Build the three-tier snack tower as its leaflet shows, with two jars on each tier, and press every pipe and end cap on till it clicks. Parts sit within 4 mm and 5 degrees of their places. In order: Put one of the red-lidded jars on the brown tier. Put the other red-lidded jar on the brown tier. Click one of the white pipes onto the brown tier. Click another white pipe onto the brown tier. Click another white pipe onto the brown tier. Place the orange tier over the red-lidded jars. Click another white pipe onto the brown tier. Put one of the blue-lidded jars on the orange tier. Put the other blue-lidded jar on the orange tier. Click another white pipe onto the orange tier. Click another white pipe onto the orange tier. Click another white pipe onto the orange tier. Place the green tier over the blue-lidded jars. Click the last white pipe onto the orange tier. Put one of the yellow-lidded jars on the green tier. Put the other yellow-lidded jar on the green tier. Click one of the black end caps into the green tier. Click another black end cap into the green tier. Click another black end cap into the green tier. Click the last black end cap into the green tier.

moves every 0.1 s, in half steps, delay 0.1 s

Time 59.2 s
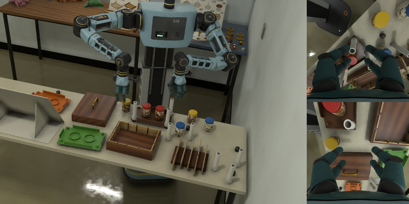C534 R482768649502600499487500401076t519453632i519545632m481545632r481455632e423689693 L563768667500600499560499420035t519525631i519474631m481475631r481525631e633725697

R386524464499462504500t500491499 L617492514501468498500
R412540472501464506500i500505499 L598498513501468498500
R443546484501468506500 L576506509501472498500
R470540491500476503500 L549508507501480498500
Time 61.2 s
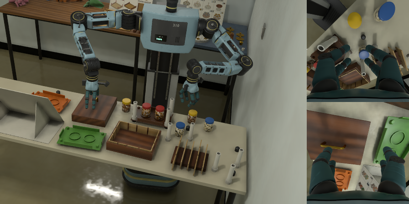C534 R442775644499600500495500400112t519434631i519565631m481566631r481433631e416690710 L574768644500600500564500423035t519525631i519474631m481475631r481525631e645719671

B544508420
B544508421
B542508425
B538507431
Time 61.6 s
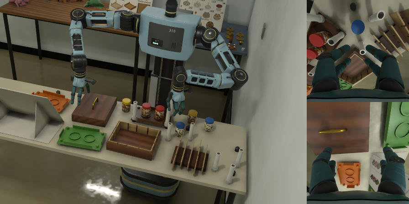C534 R425775652500600500473500404112t519434631i519565631m481566631r481433631e415690721 L553768620500600500544500410035t519525631i519474631m481475631r481525631e629719631

B534507438
B529506447
B523505458
B516504471
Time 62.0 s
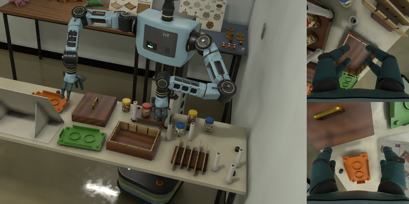C534 R412776661500600500454500411112t519434631i519565631m481566631r481433631e416690732 L531768605501600500525500403035t519525631i519474631m481475631r481525631e606719598

B509502484
hold
hold
hold
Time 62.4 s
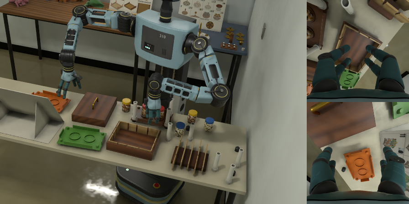C534 R409776663500600500450500413112t519434631i519565631m481566631r481433631e416690734 L526768602500600500521500402035t519525631i519474631m481475631r481525631e602719594

hold
hold
hold
hold
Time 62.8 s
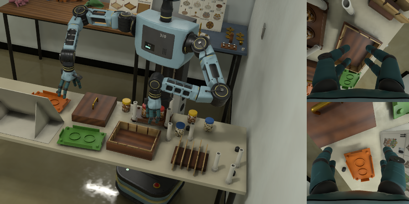C534 R409776663500600500450500413112t519434631i519565631m481566631r481433631e416690733 L526768602500600500521500402035t519525631i519474631m481475631r481525631e602719594

hold
R500486503500498500500 L510496490500498500500
R492472504500494500500 L519494472500496500500
R471464514500490500500 L535492446500492500500
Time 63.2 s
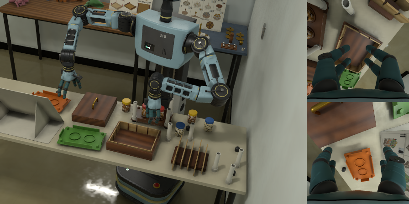C534 R409775663500600500451500413112t519434631i519565631m481566631r481433631e416690733 L527767602500600500522500402035t519525631i519474631m481475631r481525631e602719594

R447464524500488500500 L552494426500490500500
R423480537500486500500 L567498411500488500500
R409498543500486500500 L578502403500488500500
R401518548500486500500 L589504401500488500500
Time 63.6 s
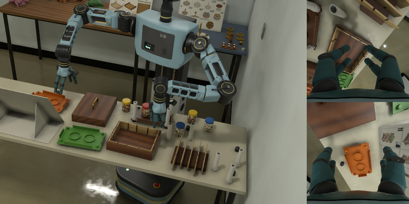C534 R400770667500600500457500410112t519434631i519566631m481566631r481433631e418689737 L535767589500600500527500404035t519525631i519474631m481475631r481525631e613713595

R398532548500486500500 L593504402497488500500
R400544545500486503500 L600504406497488500500
R407554542500486503500 L604506411498488499500
R420564537500486503500 L606506415500488500500
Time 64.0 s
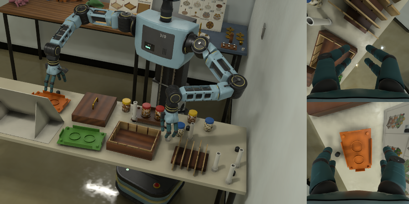C534 R385774674501600500464500407112t519434631i519566631m481566631r481433631e417690737 L548768575500600500533500406035t519525631i519474631m481475631r481525631e621707598

R437568531500486503500 L611508419500488500500
R458562522500488503500 L614508424498486499500
R476550513499490502500 L618506429498488499500
R491532506 L621508436498488499500
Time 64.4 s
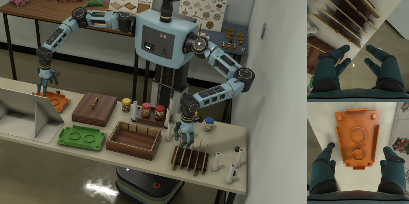C534 R373785679501600501471501404112t519434631i519566631m481566631r481433631e416693730 L566769561500600501539501408035t519525631i519474631m481475631r481525631e629700602

R499516502499496502500 L623508440498488499500
L625510446498488499500
L626510452498488499500
L629510456500488500500
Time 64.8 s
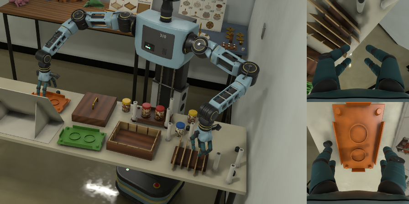C534 R372789679501600500474500403112t519434631i519566631m481566631r481433631e415695728 L586771551500600500546500411035t519525631i519474631m481475631r481525631e634694606

L628512463500488500500
L624512470498486499500
L615514478498488499500
L592512487498488499500
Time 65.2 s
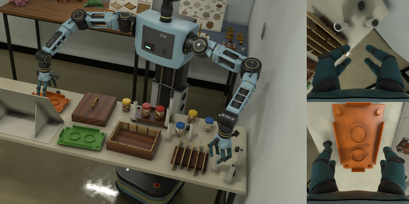C534 R372789679500600500474500403112t519434631i519566631m481566631r481433631e415695728 L607773544500600501552501415035t519525631i519474631m481475631r481525631e636690609

L568512494
L538508498498494499500
hold
L506502502
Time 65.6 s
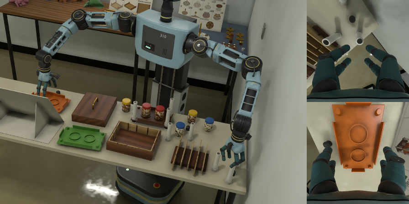C534 R372789679500600500474500403112t519434631i519566631m481566631r481433631e415695728 L619775542500600500556501417035t519525631i519474631m481475631r481525631e637689610

hold
hold
R500498503
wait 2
R499498504 L498498503
hold
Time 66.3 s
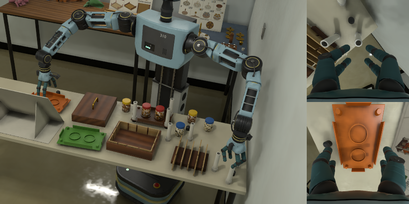C534 R372789679500600500474500403112t519434631i519566631m481566631r481433631e416695728 L620775542500600500557500418035t519525631i519474631m481475631r481525631e637688610

hold
hold
R500500500
hold
hold
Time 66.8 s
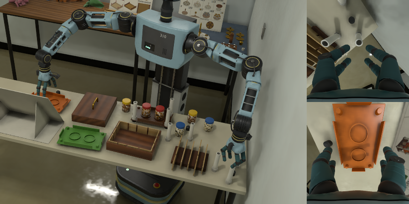C534 R372789680500600500474500403112t519434631i519566631m481566631r481433631e416695729 L620775542500600500557500418035t519525631i519474631m481475631r481525631e637688610

Rt500499499i500502499m500502499r500499499
Rt500491496i500510496m500509496r500491496
Rt500481489i500520489m500519489r500481489
Rt500476485i500524485m500524485r500476485
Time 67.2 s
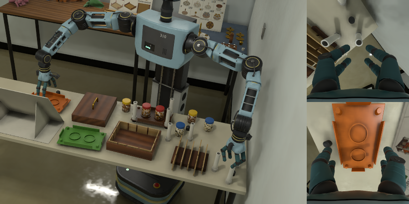C534 R372789680500600500474500403112t519428629i519571629m481571629r481429629e415695728 L620775542500600500557500418035t519525631i519474631m481475631r481525631e637688610

Rt500481486i500520485m500520485r500480485
Rr500488490
Rm500506495
hold
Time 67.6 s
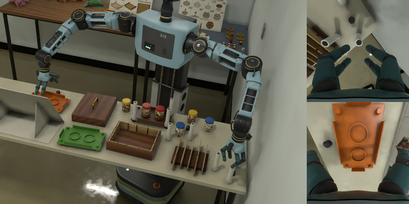C534 R372789680500600500474500403112t519407614i519592615m481592615r481408615e415695728 L620775542500600500557500418035t519525631i519474631m481475631r481525631e637688610

hold
Rt500501501i500498502m500498501r500502502 L504510501
R500500503t500505504i500492506m500492506r500508506 L506524499
R504508501500502500500t500502501i500497502m500498501r500503502 L506544499
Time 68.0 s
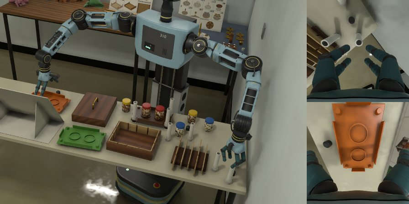C534 R371789680500600500474500403112t519406613i519592615m481593614r481408615e415695728 L620776542500600500557500418035t519525631i519474631m481475631r481525631e637689610

R506520499t500506505i500491507m500492507r500509507e498502486 L503562500
R506538499t500501500i500502498m500500499r500498498e496510475 L501582498
R503554500 L500596500
R502564501m500502498 L500596503
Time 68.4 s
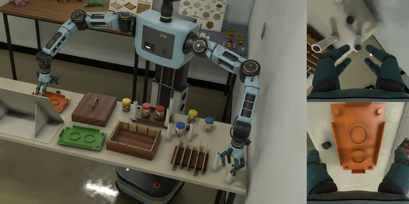C534 R372792679500600500473500404112t519411617i519586620m481588619r481414620e415695727 L620785542500600500557500418035t519525631i519474631m481475631r481525631e635694608

R500566503499500502500 L500588503
R500556503t500497498 L500568503
R500542503t500507504i500493504m500493504r500507504 L500550503t500493500i500507500m500506500r500494500
R500528500t500513508i500487508m500487508r500513508 L500530503t500496499i500504499m500503499r500497499
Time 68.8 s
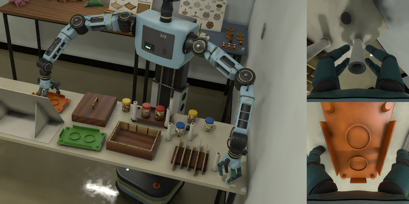C534 R372803679500600500473500404112t519413618i519589617m481590617r481411617e415700721 L620800541500600500557501418035t519525631i519474631m481475631r481525631e631703605

R500518503i500487508r500513508 L500518503t500489497i500516495m500515496r500485496
Rt500509506i500489507m500489507r500511507 L502510501t500494500i500506500m500505500r500495500
R500506503t500506503i500495502m500496502r500503501 L500504503t500497501
Rt500516507i500481508m500482508r500517507 Lt500503501i500497501m500501502r500499502
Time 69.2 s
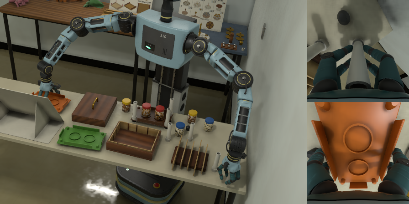C534 R372806679500600500473500404112t519421624i519581622m481581622r481421623e415702719 L621804542500600500557500418019t519517631i519482631m481485630r481515630e629706605

Rt500525509i500466511m500467511r500532510 Lt500495498i500509497m500507498r500493498
Rt500528509i500461511m500462511r500536510 Lt500485493i500521490m500519491r500481491
Ri500461511m500463511 Lt500480491i500529485m500526486r500474486
Lt500483492i500526487m500518490r500482490
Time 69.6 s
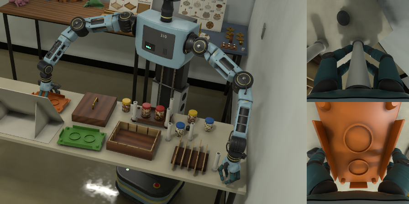C534 R372806679500600500473500404112t519423624i519579623m481579623r481423624e415702719 L621804542500600500557500418017t519517630i519484630m481491628r481509628e629706605

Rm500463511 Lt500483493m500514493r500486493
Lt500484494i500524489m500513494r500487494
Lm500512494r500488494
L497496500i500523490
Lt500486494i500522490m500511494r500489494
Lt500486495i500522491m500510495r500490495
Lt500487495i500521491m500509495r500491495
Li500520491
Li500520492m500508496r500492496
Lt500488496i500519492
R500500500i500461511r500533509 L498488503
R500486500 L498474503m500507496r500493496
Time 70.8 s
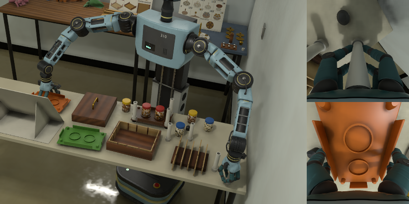C534 R372806679500600500473500404112t519424624i519579623m481579623r481423624e415702719 L621804542500600500557500418016t519516630i519484630m481494627r481506627e629707605

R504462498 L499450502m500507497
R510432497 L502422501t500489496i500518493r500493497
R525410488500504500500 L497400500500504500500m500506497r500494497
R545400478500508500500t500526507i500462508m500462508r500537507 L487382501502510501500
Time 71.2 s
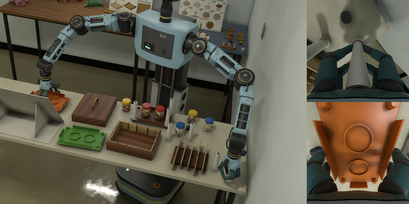C534 R372801679500600500473500404112t519430627i519572626m481572626r481430627e415699723 L620798541500600500557500418016t519516630i519484630m481494627r481506627e632702606

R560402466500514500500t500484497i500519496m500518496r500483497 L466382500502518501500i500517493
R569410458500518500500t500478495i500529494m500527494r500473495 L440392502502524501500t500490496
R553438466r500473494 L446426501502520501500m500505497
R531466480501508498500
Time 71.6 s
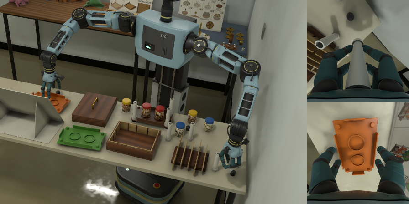C534 R381785674499600500467499405108t519435631i519559632m481560632r481440632e416693731 L616779542500600500550500413016t519516630i519483631m481494627r481506627e636692608

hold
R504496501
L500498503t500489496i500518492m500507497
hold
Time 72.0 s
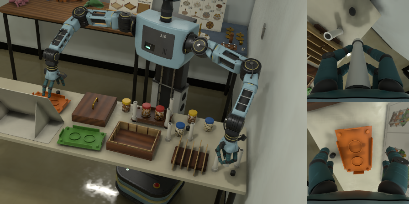C534 R385781671499600500464500407112t519428628i519572628m481571628r481428628e416692732 L611774541500600500546500411016t519516630i519483631m481494627r481506627e636691608

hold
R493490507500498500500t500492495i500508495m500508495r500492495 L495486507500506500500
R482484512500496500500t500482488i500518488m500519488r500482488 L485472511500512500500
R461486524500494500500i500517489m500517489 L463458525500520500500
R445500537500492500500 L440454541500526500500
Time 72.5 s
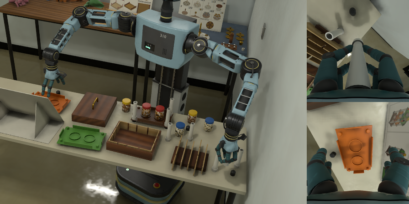C534 R383780672499600500465500406112t519420623i519579624m481579624r481421624e416691733 L610773542500600501543501410016t519516630i519484630m481494627r481506627e636690609

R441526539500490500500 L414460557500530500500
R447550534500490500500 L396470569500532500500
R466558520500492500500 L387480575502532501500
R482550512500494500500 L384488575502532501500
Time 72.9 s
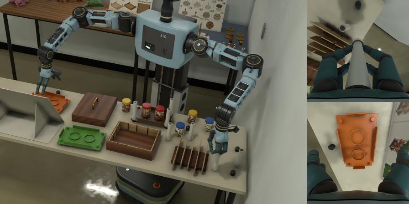C534 R375783677500600500470500405112t519411617i519590616m481588617r481412618e416693731 L598766550500600500529500404016t519516630i519484630m481494627r481506627e638686610

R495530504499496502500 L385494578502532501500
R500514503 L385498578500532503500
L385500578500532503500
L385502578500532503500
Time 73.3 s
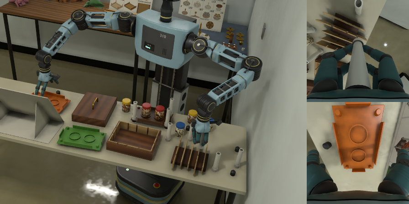C534 R372789678500600500473500404112t519411617i519590616m481588617r481412618e415695728 L577765563500600500508500400016t519516630i519484630m481494627r481506627e635691607

L383504577500532500500
L384508575500532500500
L391510572500530500500
L400512567500530503500
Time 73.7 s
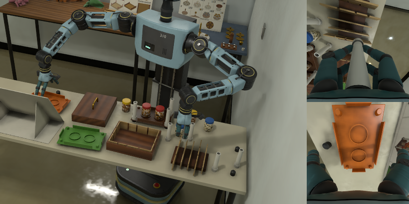C534 R372790679500600500473500404112t519411617i519590616m481588617r481412618e415695728 L557766576501600500490500401016t519516630i519484630m481494627r481506627e627704602

L423514554500526503500
L445514540500522503500
L470510523500514500500
L488506511500508500500
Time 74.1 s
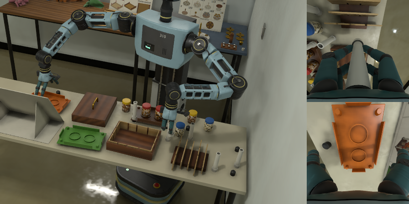C534 R372790679500600500473500404112t519411617i519590616m481588617r481412618e416695728 L545768583500600500477500403016t519516630i519484630m481494627r481506627e620710599

L498502503
hold
hold
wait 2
L504500501
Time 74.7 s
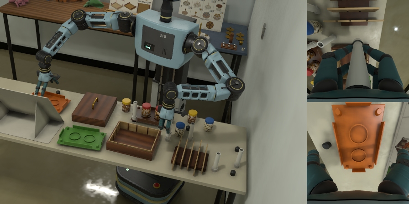C534 R372790679500600500472500404112t519411617i519590616m481588617r481412618e416695728 L543768585500600500473500404016t519516630i519484630m481494627r481506627e618712599

R503498500 L507502500
hold
hold
R504498501
hold
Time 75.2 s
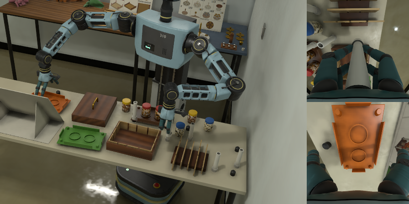C534 R372790678500600500473500404112t519411617i519590616m481588617r481412618e415695728 L544769585500600500473500404016t519516630i519484630m481494627r481506627e619712599

hold
R501508498
R501520498
R501538498
R500552500
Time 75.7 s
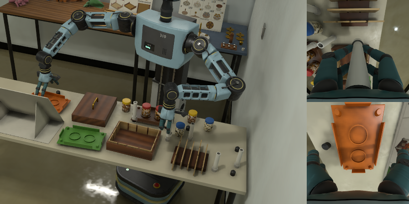C534 R372792678500600500472500404112t519411617i519590616m481588617r481412618e415696727 L544769585500600500473500404016t519516630i519484630m481494627r481506627e619712599

R502562501
R502564501
R502554501
R502540501t500507504i500493504m500493504r500507504
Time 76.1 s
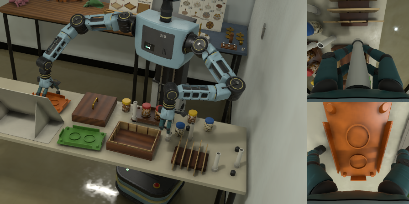C534 R372800678500600500472500404112t519411617i519590616m481588617r481412618e415700723 L543769585500600500473500404016t519516630i519484630m481494627r481506627e619712599

R502526501t500513508i500487508m500487508r500513508
R502516501t500513508i500487508m500487508r500513508
R503508500t500511507i500488507m500489507r500511507
Rt500505502i500497502m500496502r500507504
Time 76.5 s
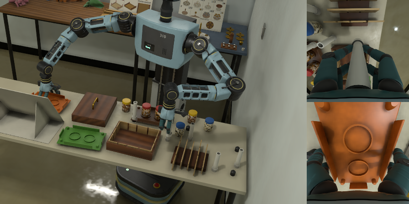C534 R372806678500600500472500404112t519421623i519581622m481581622r481420623e416703719 L544769585500600500473500404016t519516630i519484630m481494627r481506627e619712599

Rt500514506i500483508m500482508r500521509
Rt500523508i500468511m500466511r500536511
Rt500526509i500462512m500461512r500541511
Rm500461511
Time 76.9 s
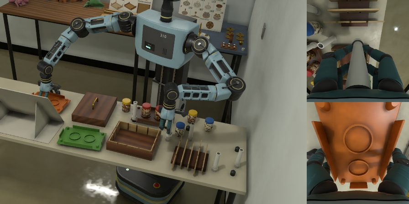C534 R372806678500600500473500404112t519423624i519580623m481580623r481423624e416703719 L544769585500600500473500404016t519516630i519484630m481494627r481506627e619712599

Ri500463511r500540510
hold
R502502501
R502496501
R503484500e494486501
R503472500
R502466501
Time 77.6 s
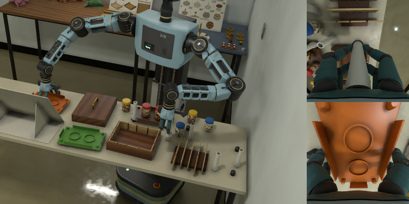C534 R372804678500600500473500404112t519424624i519579623m481579623r481423624e415701720 L543769585500600500473500404016t519516630i519484630m481494627r481506627e619712599

R503474502
R503484502
Rm500460511r500538510
hold
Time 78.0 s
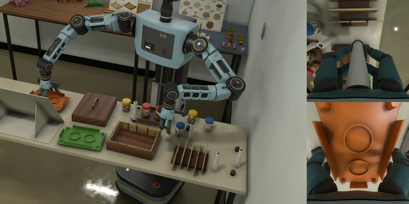C534 R372801678500600500472500404112t519424624i519579623m481579623r481423624e415700722 L544769585500600500473500404016t519516630i519484630m481494627r481506627e619712599

hold
R503482500 L491492509
R503464500 L477486518e476506488
R507436497500504500500 L452482534
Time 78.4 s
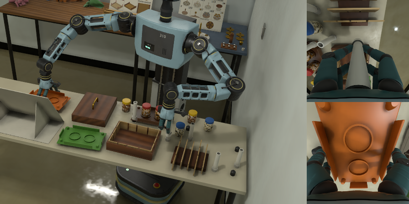C534 R372799678500600500473500404112t519424624i519579623m481579623r481423624e415699723 L542768586500600500474500404016t519516630i519484630m481494627r481506627e618712598

R511416495501508498500 L430482551
R524398487501512498500 L409484563
R538390478501516498500 L398486573
R556394466500518500500 L390488577
